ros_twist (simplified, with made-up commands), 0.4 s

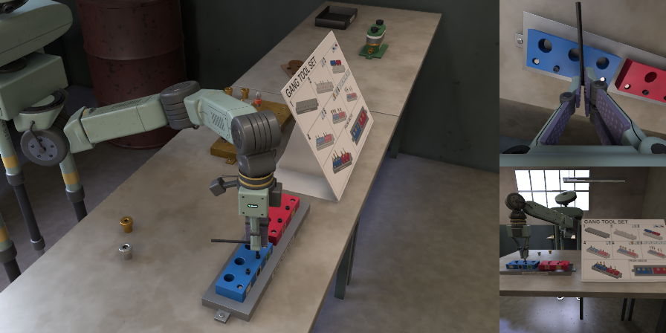R 828 -100 96, 0 0 -100, -27 96 0, 4. Base. Camera 1118 -764 767, -34 75 -56, 91 41 -1

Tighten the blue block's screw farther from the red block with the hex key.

twist: {linear: {x: 0.000, y: -0.018, z: 0.022}, angular: {x: 0.00, y: 0.00, z: 1.76}}
gripper: {position: 0.000}
cmd_vel: {linear: {x: 0.000, y: 0.000}, angular: {z: 0.000}}
